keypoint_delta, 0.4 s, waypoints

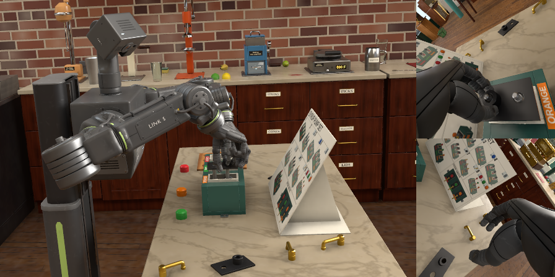R 33 395 1268, 0 100 1, 87 0 50, 41, tips 13 12 105, 20 66 106, 5 66 105, -8 34 55, -18 32 50. L 35 494 1639, -6 100 -1, -44 -1 90, 19, tips 12 -23 104, 20 -55 106, 5 -54 105, -8 -36 47, -19 -35 43. Base. Camera 1448, -1 25 97, 100 5 0

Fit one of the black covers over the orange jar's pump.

R501500500494500497502500502t500499500i500500500m500500500r500500500l500500499 L500506500506500487493500514t502486496i499509497m501503499r500500500l501501501 B500499500
